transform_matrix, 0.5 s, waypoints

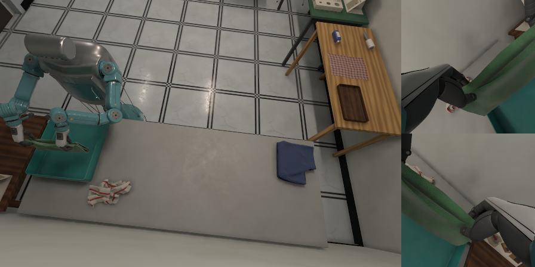R 561 -128 1088, -5 3 -100, 100 0 -5, 5, tips 16 38 123, 21 57 124, 4 59 124. L 561 89 1088, -5 -4 -100, -100 0 5, 4, tips 17 -38 123, 21 -56 124, 4 -57 124. Base. Camera 861 837 2195, -39 2 -92, -10 99 6
right matrix: 0.003 0.999 -0.050 0.561 0.999 -0.001 0.034 -0.128 0.034 -0.050 -0.998 1.088; gripper: 0.005; thumb: 0.016 0.038 0.123; index: 0.021 0.057 0.124; middle: 0.004 0.059 0.124
left matrix: 0.005 -0.999 -0.051 0.561 -0.999 -0.004 -0.036 0.089 0.036 0.051 -0.998 1.088; gripper: 0.004; thumb: 0.017 -0.038 0.123; index: 0.021 -0.056 0.124; middle: 0.004 -0.057 0.124
base: 0.000 0.000 0.000

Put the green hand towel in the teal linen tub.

right matrix: 0.003 0.999 -0.051 0.561 0.999 -0.001 0.033 -0.127 0.033 -0.051 -0.998 1.088; gripper: 0.000; thumb: 0.017 0.052 0.118; index: 0.021 0.048 0.121; middle: 0.005 0.055 0.122
left matrix: 0.005 -0.999 -0.051 0.561 -0.999 -0.003 -0.037 0.091 0.037 0.051 -0.998 1.087; gripper: 0.000; thumb: 0.018 -0.053 0.117; index: 0.020 -0.046 0.120; middle: 0.005 -0.054 0.123
base: 0.006 -0.042 0.000
